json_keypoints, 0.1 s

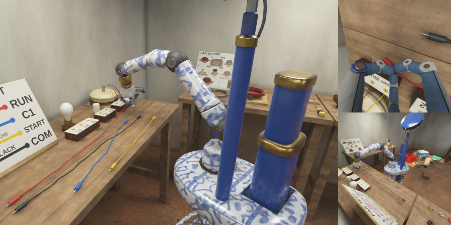R 658 9 51, 23 -35 -91, -8 92 -38, 2, tips 0 -9 129, 9 2 132, -9 2 132. Base. Camera -370 763 542, 64 -66 -39, -71 -70 3
{"arm": {"points": [630.8, 51.8, 159.9, 659.3, -1.0, 55.4, 657.5, 19.6, 46.9], "thumb": [0.0, -9.4, 128.9], "index": [8.8, 2.2, 132.4], "middle": [-8.7, 2.5, 132.3]}, "base": [0.0, 0.0, 0.000]}

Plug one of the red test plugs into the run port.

{"arm": {"points": [637.7, 33.6, 182.5, 667.1, -3.7, 71.8, 668.3, 15.8, 67.4], "thumb": [0.0, -6.4, 127.9], "index": [-2.6, -1.3, 124.6], "middle": [2.8, -1.5, 124.3]}, "base": [0.0, 0.1, 0.000]}
